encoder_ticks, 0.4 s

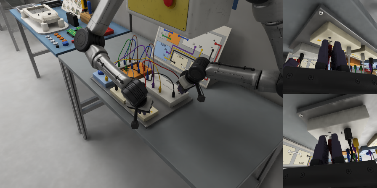R joints 30 23 -110 115 10 -59 26, 133 34 84, 4 46 -89, -100 9 0, 11. L joints -34 19 -83 102 -56 -93 119, -95 50 76, 40 23 -89, -50 87 0, 11. Torso joints 606. Base. Camera -532 -501 714, 48 62 -62, 78 -62 -1
2395,2311,795,3359,2157,1380,2346,11,1661,2264,1108,3210,1411,985,3402,11,606,0,0,2048

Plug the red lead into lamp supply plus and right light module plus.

2388,2315,795,3343,2145,1399,2345,0,1665,2260,1113,3193,1416,997,3410,0,606,0,0,2048
